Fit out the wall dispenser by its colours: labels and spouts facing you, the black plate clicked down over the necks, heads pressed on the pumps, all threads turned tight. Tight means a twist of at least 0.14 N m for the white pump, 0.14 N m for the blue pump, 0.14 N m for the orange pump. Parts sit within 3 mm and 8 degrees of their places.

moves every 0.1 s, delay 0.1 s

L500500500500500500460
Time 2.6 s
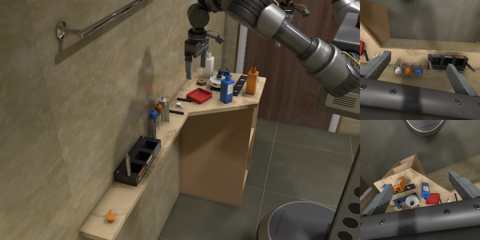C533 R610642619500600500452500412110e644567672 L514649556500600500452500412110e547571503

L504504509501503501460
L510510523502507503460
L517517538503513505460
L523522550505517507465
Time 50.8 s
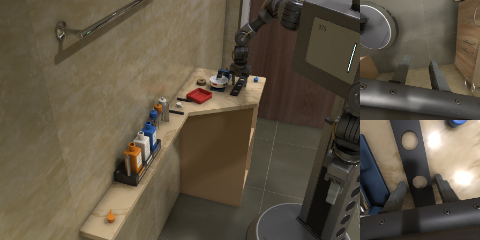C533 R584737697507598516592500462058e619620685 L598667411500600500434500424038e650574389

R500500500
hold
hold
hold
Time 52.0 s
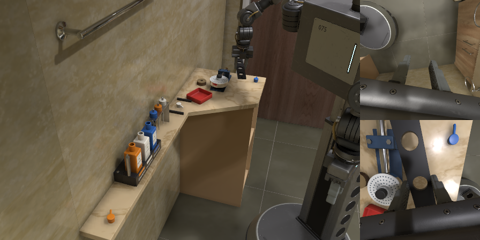C533 R581706694501598518600500497043e626598686 L598667411500600500434500424038e650574389

R468464459500474500500
R462477451499474500500
R460487447499474500500
R460495446500474500500e451509503
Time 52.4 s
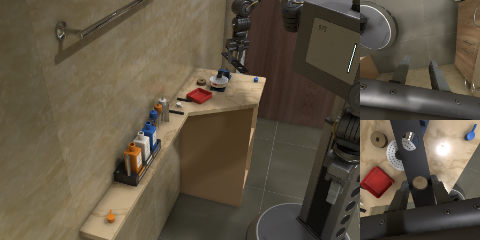C533 R568692677494598517594500533043e620588685 L598667411500600500435500424038e650574389

R460499445500475500500e445515501
R459499445500475500500e440518497
R460499445500474500500e439520493
R460499445500475500500
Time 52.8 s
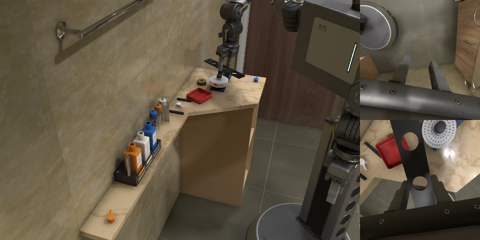C533 R552691655489598514577500564043e598593685 L598667411500600500434500424038e650574389

R460499445500475500500
R461500446500475500500
R461499445499474500500
R460499445499475500500
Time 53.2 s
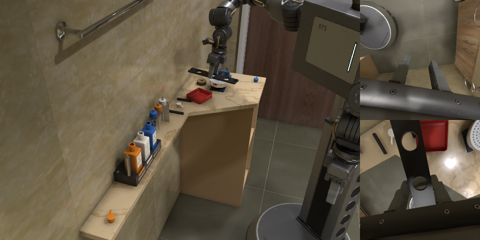C533 R536691633485598509549500587043e573602679 L598667411500600500434500424038e650574389

R460499444500475500500
R460499444500475501500
R461499444500474501500e454509461
R462499445500475500500e457498460
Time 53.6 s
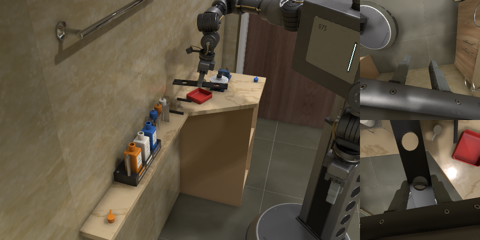C533 R520691610483599503515500599043e551610665 L598667411500600500434500424038e650574389

R461498445500475501500e459488457
R461498446500475501500e462482454
R461498446500474501500e468485454
R461498446500474500500e471493452
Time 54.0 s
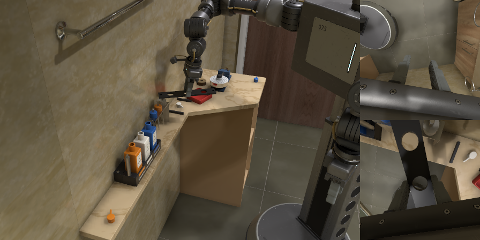C533 R504691587483598497479499598043e534607647 L598667411500600500434500424038e650574389

R463499446499475500500e475497453
R462500446499475500500
R462499445499475501500
R462499445500475501500
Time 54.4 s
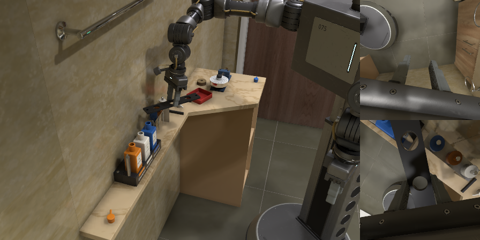C533 R488690565486599491446500584043e523604627 L598667411500600500434500424038e650574389

R463499445500475501500
R463500445500475500500
R464501447500475500500
R466504450500477500500e500499419
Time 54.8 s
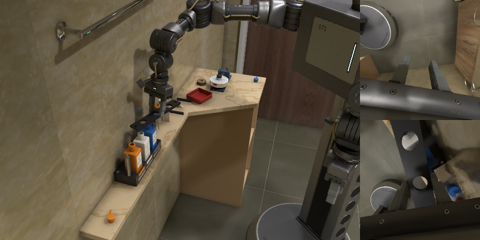C533 R473690543490599486420500560043e517604601 L598667411500600500434500424038e650574389

R469507455499479500500e507503416
R475512466499483501500e513516425
R484515477500488501500e516525440
R492511489500494501500e511519467
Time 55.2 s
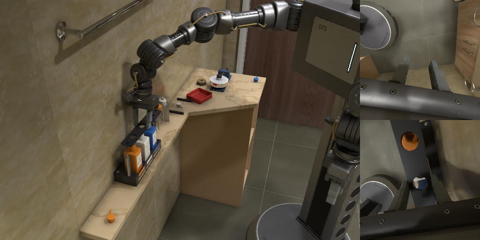C533 R461693526494598484407500536043e520607568 L598667411500600500434500424038e650574389

hold
hold
hold
hold
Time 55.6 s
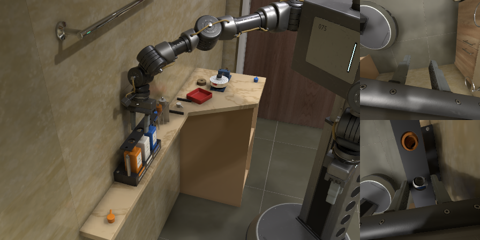C533 R460695525494598483405499532043e522611560 L598667411500600500434500424038e650574389

hold
hold
R501501500
R501500500
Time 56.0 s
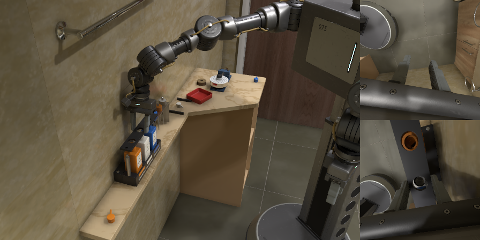C533 R460695524494598483405500533043e522611560 L598667411500600500434500424038e650574389

R501500500
hold
hold
R500505499
R500510499
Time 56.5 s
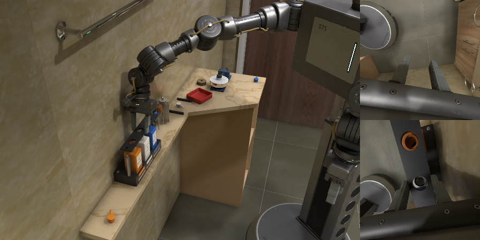C533 R460696524494598483405500533043e522611560 L598667411500600500435500424038e650574389

R500513499
R499512500
R500513500
R500512501
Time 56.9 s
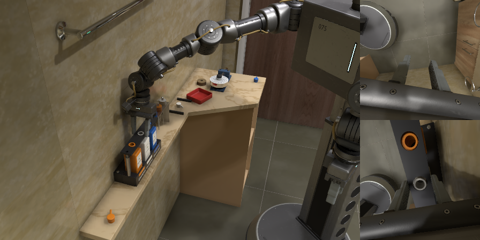C533 R460700524494598483405500533043e524616558 L598667411500600500434500424038e650574389

R500507500
hold
hold
hold
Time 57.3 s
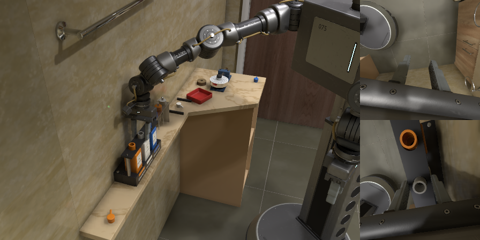C533 R460703524494598483405500533043e524618557 L598667411500600500434500424038e650574389

hold
R500503500
R500506500
R500510500
R500513500
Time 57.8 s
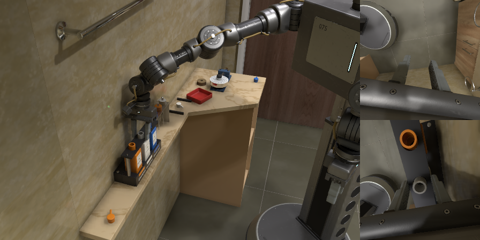C533 R460703524494598483405500533043e525619557 L599667411500600500434500424038e650574389

R500517500
R500519500
R500519499
R500518499
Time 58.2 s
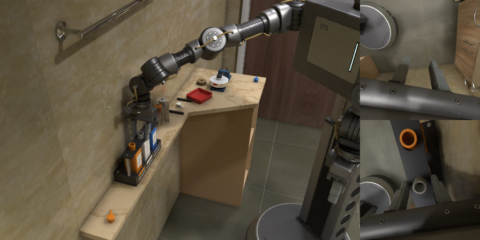C533 R460704524493598483405499533043e525621556 L599667411499600500434499424038e650574389

R500512500
R500505500
R500501500
R500499500
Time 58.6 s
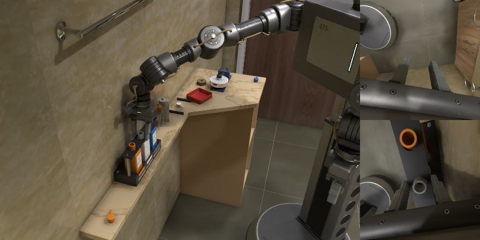C533 R460704524494598483405500533043e525619557 L599667411500600500434500424038e650574389

hold
hold
R500500500500500500500
hold
hold
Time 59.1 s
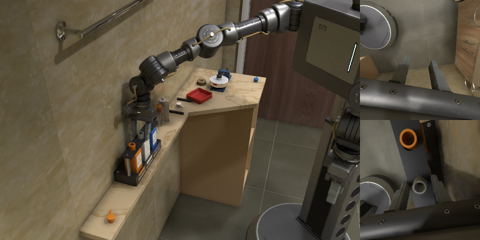C533 R460704524494598483405499533043e524618558 L598667411500600500434500424038e650574389

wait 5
R500500500500500500510
R500500500500500500509
hold
hold
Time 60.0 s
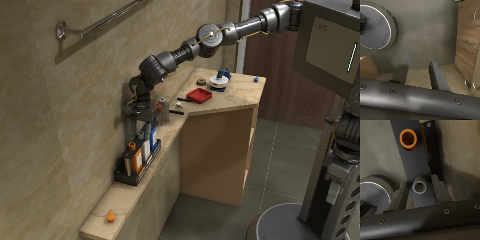C533 R460704524494598483405499533052e524618558 L598667411500600500434500424038e650574389

hold
R501491500501500499500
R502476499
R511462496502500499500
R526455492502500499500
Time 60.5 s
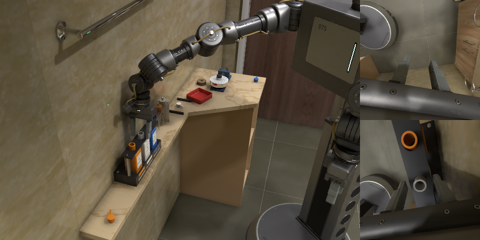C533 R461700524494599484405500533052e523615558 L598667411500600500435500424038e650574389

R541458487503500499500
R552466484503500499500
R558478482503500499500
R561486480503500498500
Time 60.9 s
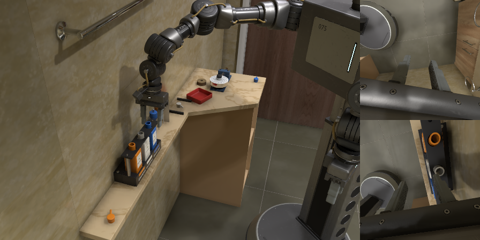C533 R475684519495599487406499533052e519598571 L598667411500600500434500424038e650574389

R562491479503500498500e501488501
R562492480503500498500e504482490
R562492480503500498500e506481484
R562491480503500498500e508480479
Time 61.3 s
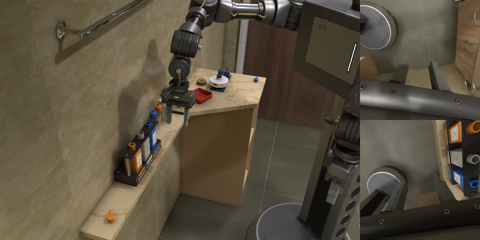C533 R499679511496600491406499533052e519592573 L598667411500600500435500424038e650574389

R563490481503501498500e510482475
R562488481503501498500e512483471
R561487480503500498500e515480469
R560485480503500498500e518479466
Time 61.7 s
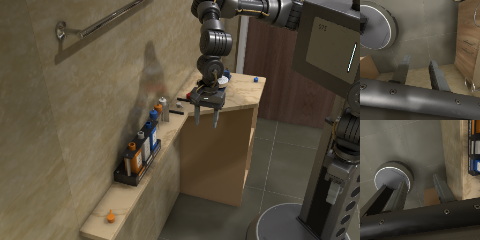C533 R524675503498600495406499534052e523584564 L598667411500600500434500424038e650574389

R555485484503500498500
R545486487503500498500
R529491492
R512496496
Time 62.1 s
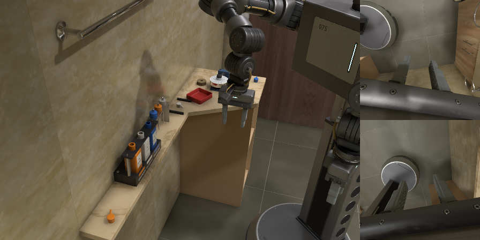C533 R546668497499600499406500533052e530578552 L598667411500600500434500424038e650574389

hold
hold
hold
R501500500
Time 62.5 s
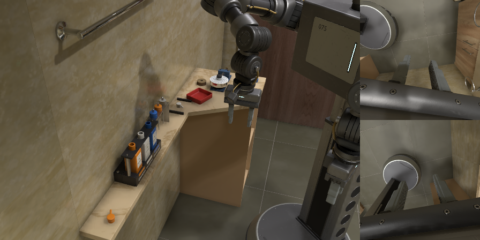C533 R549667496500600500406500533052e531577550 L598667411500600500434500424038e650574389

hold
hold
R500500501
hold
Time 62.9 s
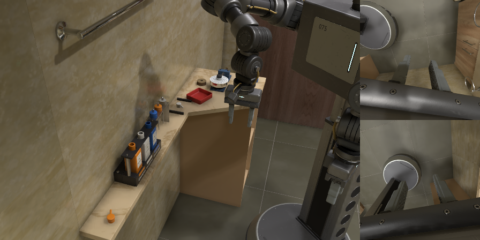C533 R549667495500600500406500533052e531577550 L598667411500600500434500424038e650574389

hold
hold
hold
B500500495
B500500487
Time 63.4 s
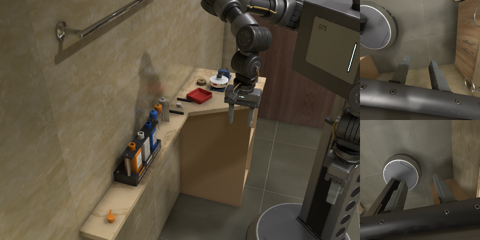C533 R549667496500600500406500533052e531577550 L598667411500600500434500424038e650574389

B500500476
L498499502 B500500467
R499500502 B500500459
B500500451
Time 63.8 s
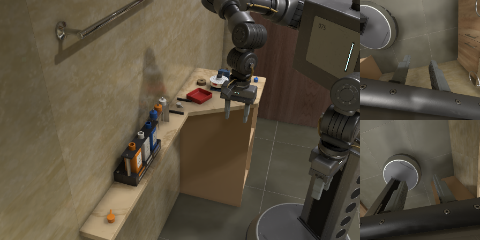C533 R546667504500600500409500540052e532577558 L588667416500600500429500430038e640574390

B500500444
L500500501 B500500438
B500500432
R500500502 B500500427
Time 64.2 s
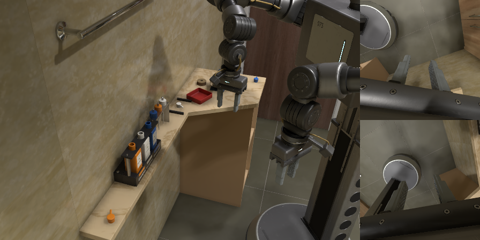C533 R541667523500600500417500556052e536577578 L568667429500600500418500443038e616574394

B500500424
B500500420
L500500501 B500500417
B500500416
